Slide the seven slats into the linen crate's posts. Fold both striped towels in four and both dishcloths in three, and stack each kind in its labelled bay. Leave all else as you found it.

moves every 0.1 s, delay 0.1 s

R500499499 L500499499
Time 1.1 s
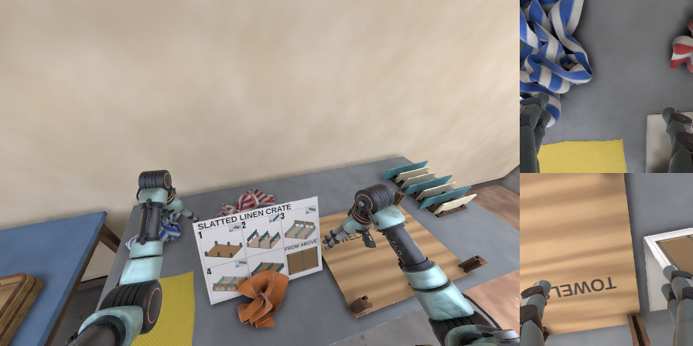C541 R579651329500600500401500487126t500425646i512574647m488574647e604620259 L420652347500600500599500513126t500575645i512426647m488426647e430620273 E493541

E490501
E467505
E433511
E401516
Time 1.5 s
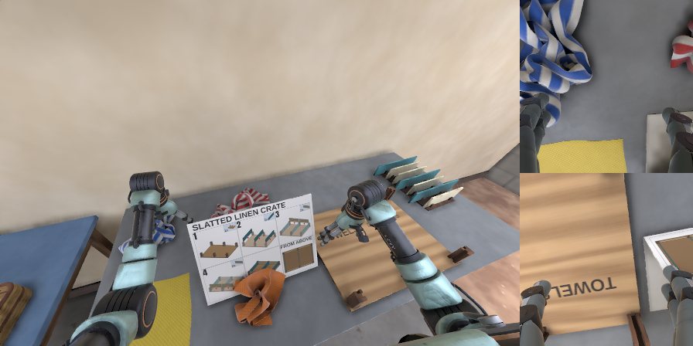C541 R571650334500600500402500480126t500425646i512574647m488574647e602620266 L412652341500600500598500520126t500575645i512426647m488426647e427620268 E489541

E378519
E371520
E381518
E406515
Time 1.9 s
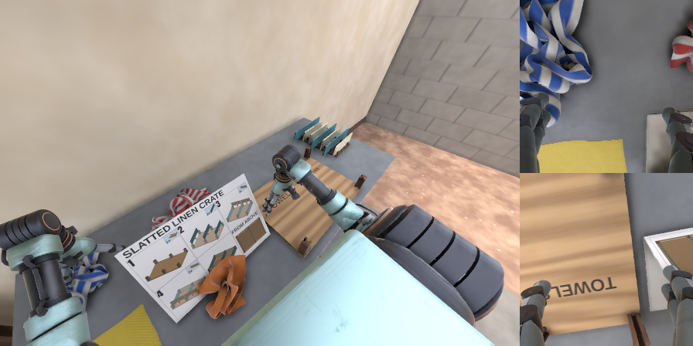C546 R513649356500600500423500436126t500425646i512574647m488574647e572618311 L369650286500600500577500564126t500575645i512426647m488426647e417618229 E460546

E442509
hold
hold
hold
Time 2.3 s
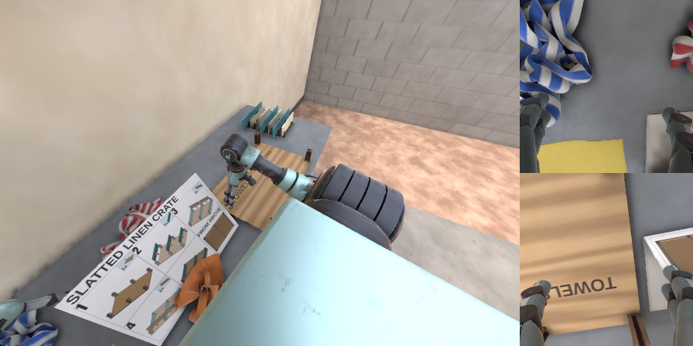C548 R480648355500600500442500418126t500425646i512574647m488574647e548617327 L358649251500600500558500582126t500575645i512426647m488426647e420617208 E445548

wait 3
E501500
E513501
E535502
E565503
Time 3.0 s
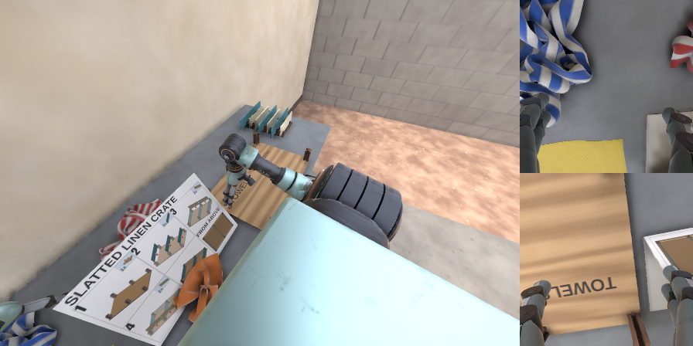C548 R480648355500600500442500419126t500425646i512574647m488574647e549617326 L358649252500600500558500581126t500575645i512426647m488426647e420617209 E446548

E596504
E623505
E645506
E658507
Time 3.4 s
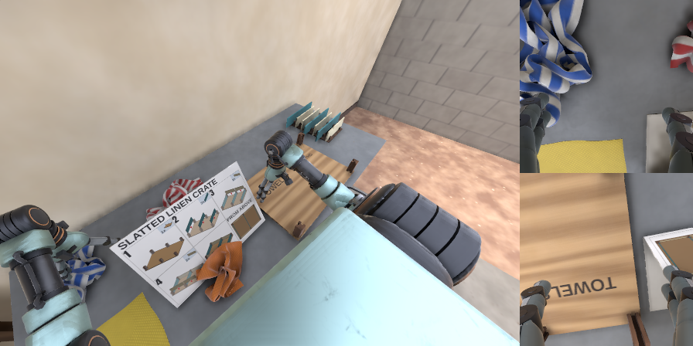C549 R524647355500600500418500443126t500425646i512574647m488574647e579617305 L374649299500600500582500557126t500575645i512426647m488426647e417617238 E466549

L500500499 E665507
E664507
E654506
E638506
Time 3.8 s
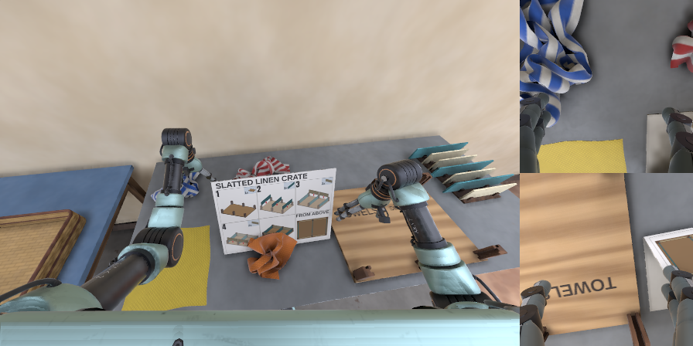C551 R598647312500600500400500508126t500425646i512574647m488574647e608616239 L446648363500600500600500492126t500575645i512426647m488426647e441617289 E505551

E614505
E585504
E552502
hold
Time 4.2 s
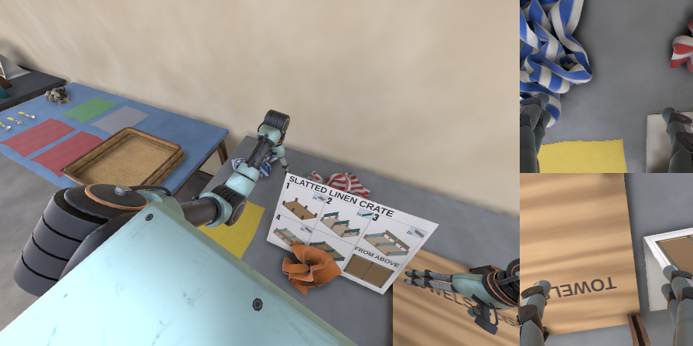C552 R626646252500600500418500557126t500425646i512574647m488574647e598616184 L520648373500600500582500443126t500575645i512426647m488426647e478616311 E535552

hold
hold
hold
hold
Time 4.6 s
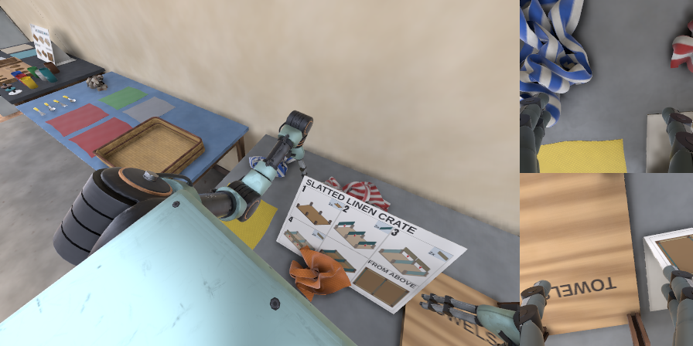C552 R627646241500600500423500564126t500425646i512574647m488574647e593616175 L533648370500600500577500436126t500575645i512426647m488426647e486616313 E540552

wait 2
R499497500 L499496499
R499491500e500492500 L499491499e500491500
R499484499e499483500 L500484500e500483500
R499478499e500478499 L499478500e500478500
R499474499e502477500 L499474499e501478501
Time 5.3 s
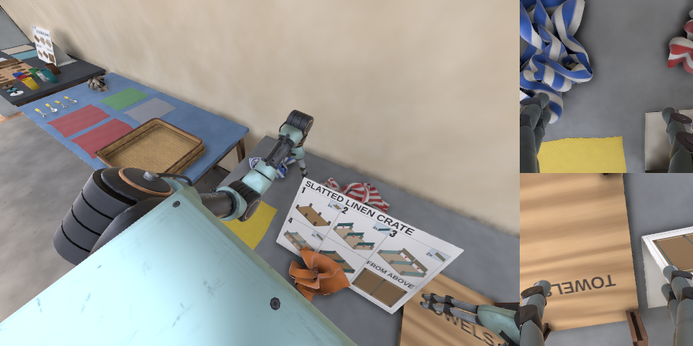C552 R627646241500600500423500564126t500425646i512574647m488574647e593616175 L533648370500600500577500436126t500575645i512426647m488426647e486616313 E540552

R500474500e502477500 L499474499e501478501
R500475500e502477500 L500474500e501477501
R499479499e500479500 L499479499e500479500
R499477499e500478500 L499478499e500479500
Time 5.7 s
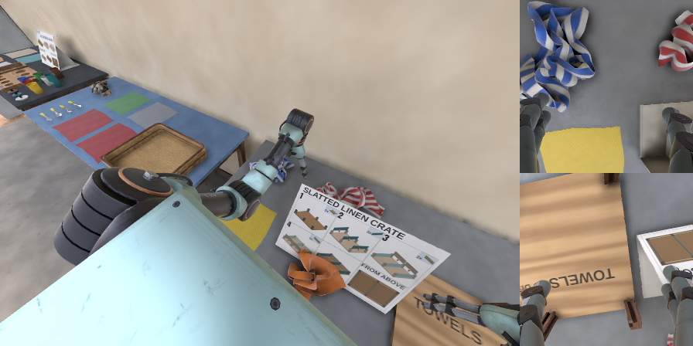C552 R627645241500600500423500564126t500425646i512574647m488574647e594615175 L533646371500600500577500436126t500575645i512426647m488426647e486616313 E540552

R499478499e500479500 L499478499e500479500
R499478499e500479500 L499477499e500478500
R499480499e499479500 L499480499e500479500
R499479500e500479500 L499480499e500479500
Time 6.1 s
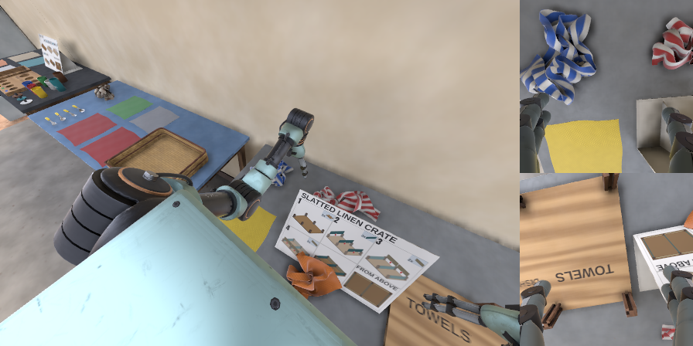C552 R627645241500600500423500564126t500425646i512574647m488574647e594615175 L533646370500600500577500436126t500575645i512426647m488426647e486616313 E540552

R499478500e500479500 L499479500e500479500
R499478499e500479500 L499478500e500479500
R499479499e500480500 L499479500e500479500
R499483499e498481500 L499482499e499480499
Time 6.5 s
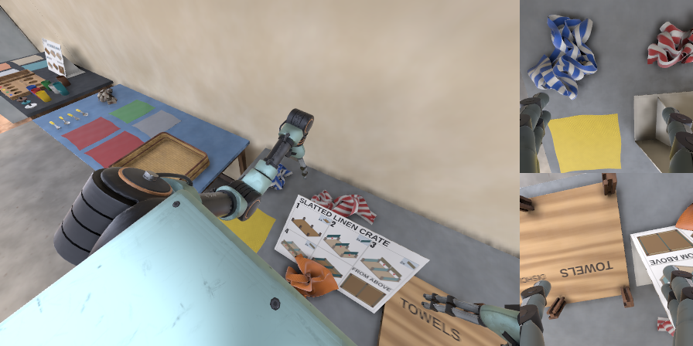C552 R627645241500600500423500564126t500425646i512574647m488574647e594615175 L533646370500600500577500436126t500575645i512426647m488426647e486616313 E540552

R499488500e496484500 L499488499e499483498
R499494500 L499495499
hold
hold
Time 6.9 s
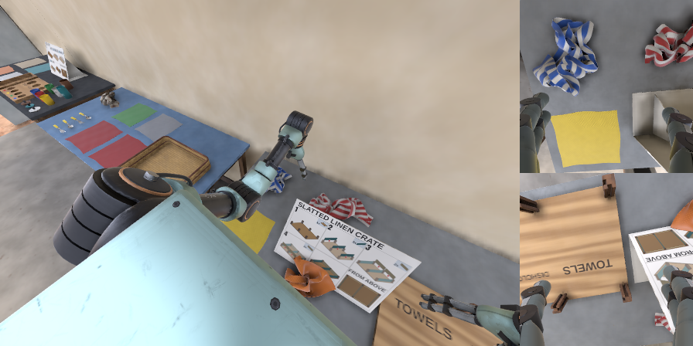C552 R627647241500600500423500564126t500425646i512574647m488574647e593616175 L533648370500600500577500436126t500575645i512426647m488426647e486616313 E540552

hold
hold
E498500
E484501
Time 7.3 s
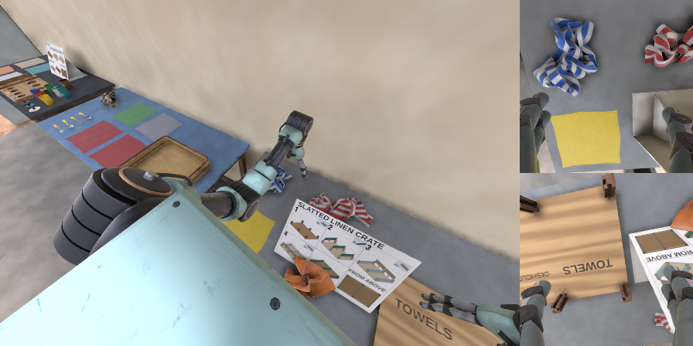C552 R627646241500600500423500564126t500425646i512574647m488574647e593616175 L533648370500600500577500436126t500575645i512426647m488426647e486616313 E540552

E457502
E424503
E392505
E369506
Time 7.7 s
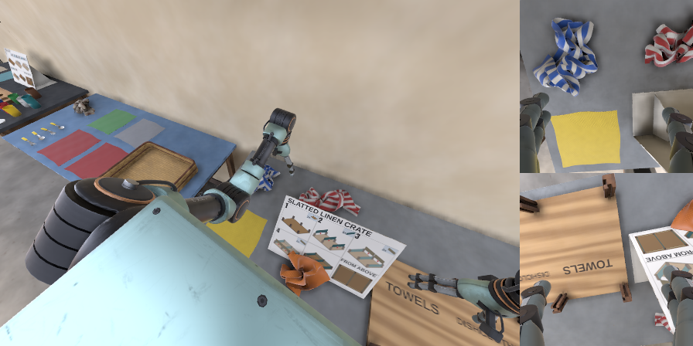C552 R624646259500600500415500553126t500425646i512574647m488574647e600616189 L513648374500600500585500447126t500575645i512426647m488426647e474616310 E532552

E355507
E354507
E365506
E389505
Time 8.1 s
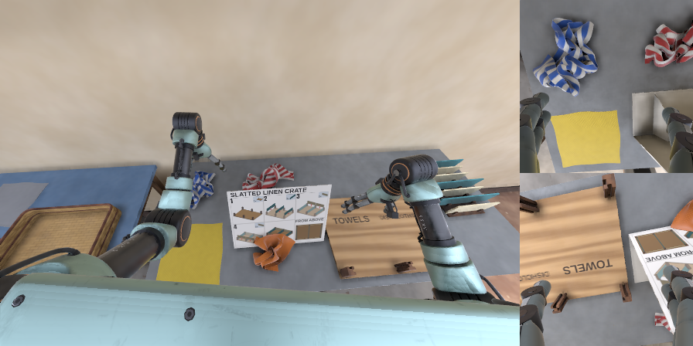C554 R589646323500600500400500498126t500425646i512574647m488574647e607615250 L433647358500600500600500502126t500575645i512426647m488426647e435615283 E499554

E423503
hold
L500499499
hold
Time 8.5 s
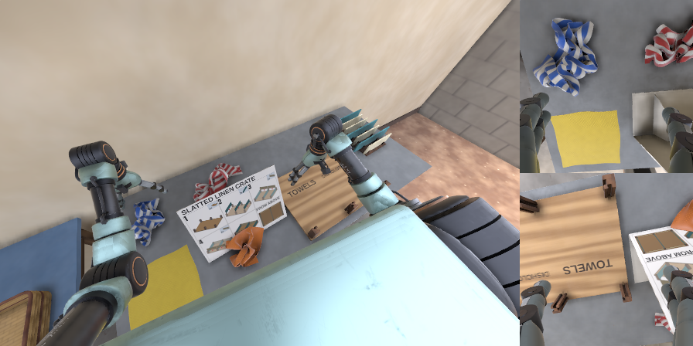C555 R547645350500600500409500460126t500425646i512574647m488574647e591615290 L389647322500600500592500540126t500575645i512426647m488426647e420615254 E476555

hold
hold
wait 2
L499497498502500501500
L499495497505501502500
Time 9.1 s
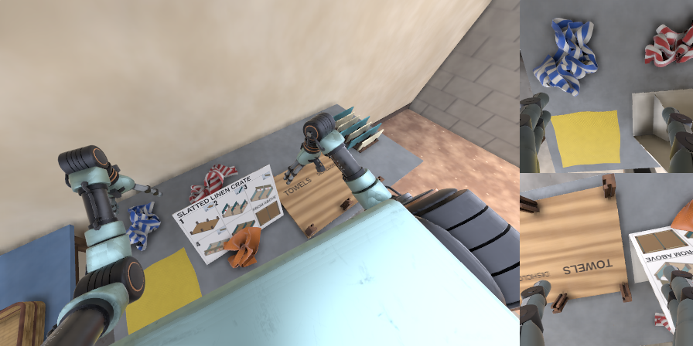C555 R544645351500600500409500458126t500425646i512574647m488574647e590615292 L387647320500600500591500542126t500575645i512426647m488426647e420615252 E475555

L498493496508501504500
L498492495511502506500
L497490494514502507500
L497488494516503508500
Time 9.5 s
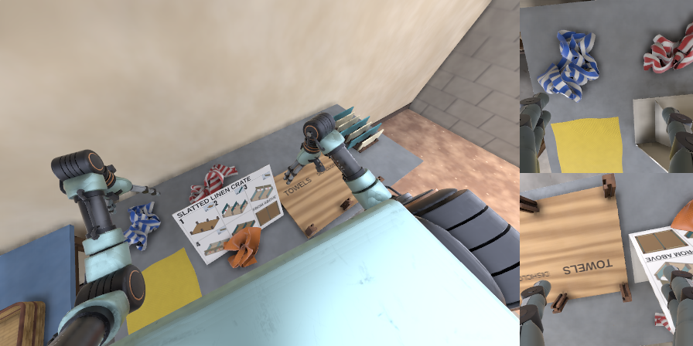C555 R544645351500600500409500458126t500425646i512574647m488574647e590615292 L386644319494599511591501541126t500575645i512426647m488426647e421619247 E475555

L497487494517503508500
L498488494517503508500
L498488495517502508500
L499488495517502509500
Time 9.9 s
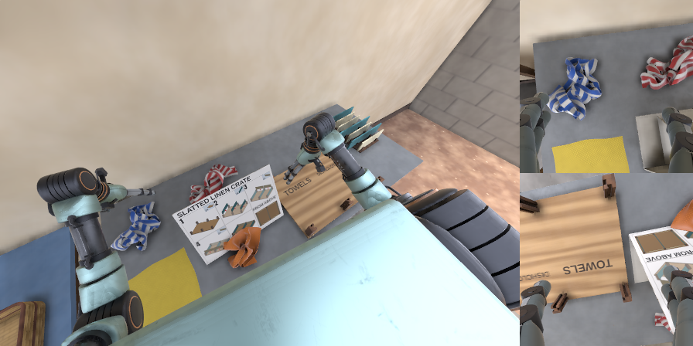C555 R544645351500600500409500458126t500425646i512574647m488574647e589615292 L385639318484593534593502537126t500575645i512426647m488426647e421624234 E475555

L500488496517503509500
L501488496517503509500
L502488495517503508500
L503488495517503508500
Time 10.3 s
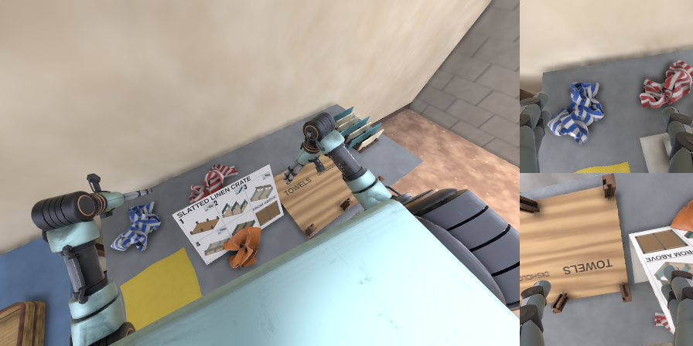C555 R544645351500600500409500458126t500425646i512574647m488574647e589615292 L384634317475579556594505535126t500575645i512426647m488426647e422628219 E475555

L504489494517503509500
R501500499 L505489494517503509500
L507489493517503508500
L508489492518503508500
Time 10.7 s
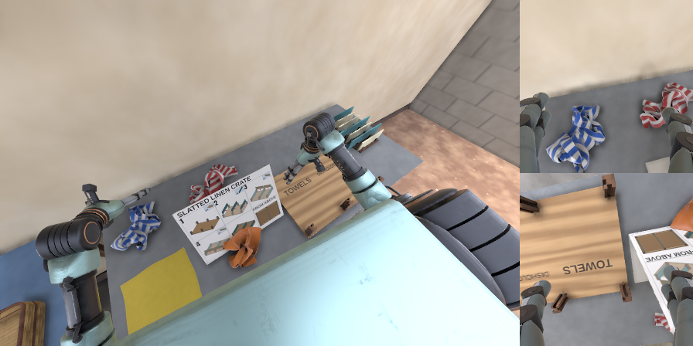C555 R544645351500600500409500458126t500425646i512574647m488574647e590615292 L386629316469559574594509532126t500575645i512426647m488426647e424629203 E475555

R500499499 L509489491518502509500
L510489490517502509500
L511489490517503509500
L512489491517503508500
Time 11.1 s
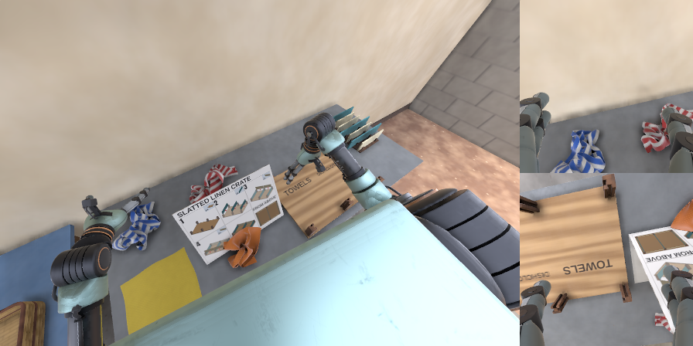C555 R544645351500600500409500458126t500425646i512574647m488574647e590615292 L389624312466535587594512532126t500575645i512426647m488426647e429627188 E475555

L511491492516503507500
L510492493513502507500
L508494494510501505500
L505497496507501503500
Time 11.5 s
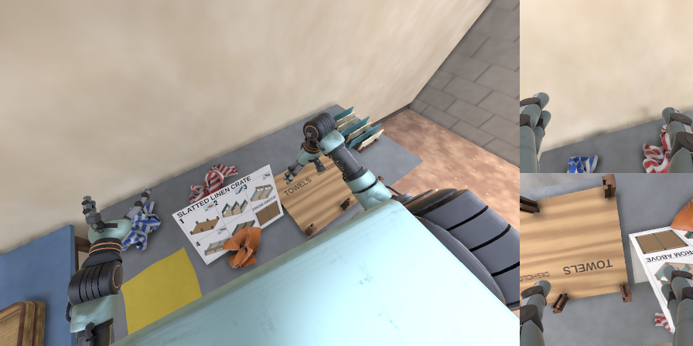C555 R544645351500600500409500458126t500425646i512574647m488574647e590615292 L394619309467511594594516531126t500575645i512426647m488426647e435625179 E475555

L502499498
hold
hold
hold
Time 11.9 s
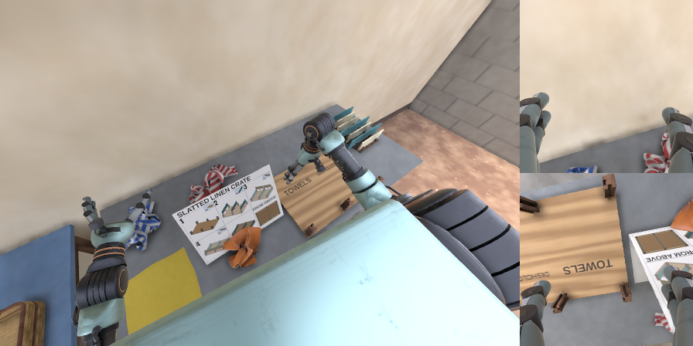C555 R544645351500600500409500458126t500425646i512574647m488574647e590615292 L395618308468505594594517531126t500575645i512426647m488426647e437624178 E475555

hold
R500500499
R498501499500499501500
R495503499500498503500
R492505498500497505500
R489506497499497506500
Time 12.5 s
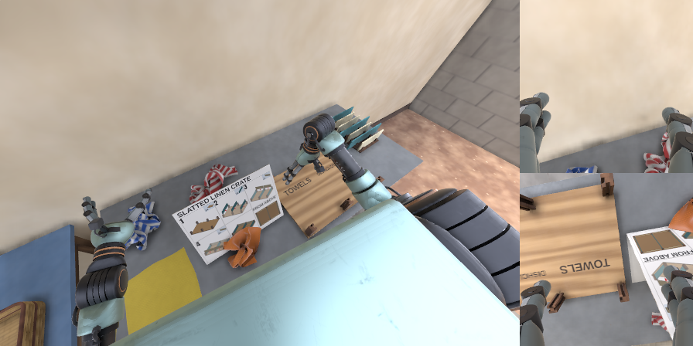C555 R543646351497600500410497456126t500425646i512574647m488574647e590615292 L395618308468505594594517531126t500575645i512426647m488426647e437624178 E475555

R486508497499496508500
R483509497499495510500
R481509495499495511500
R478509495500495513500
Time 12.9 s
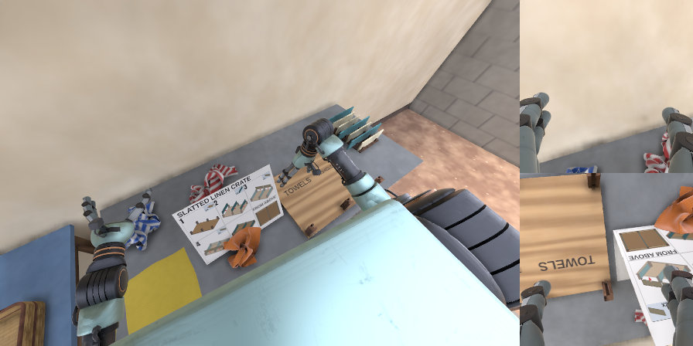C555 R536650349485599497414486450126t500425646i512574647m488574647e589616290 L395618308468505594594517531126t500575645i512426647m488426647e437624178 E475555

R476509494500495515500
R474509494500494516500
R472508494500495518500
R470507494500497519500
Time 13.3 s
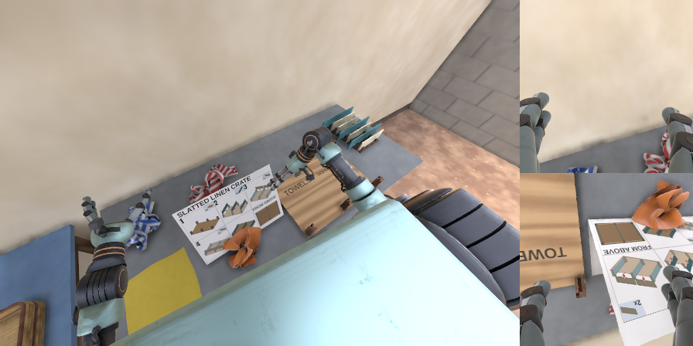C555 R525654347465593495424468444126t500425646i512574647m488574647e589618287 L395618308468505594594517531126t500575645i512426647m488426647e437624178 E475555

R470504494501498520500
R470501495501499521500
R470498496502501523500
R472495499502504524500
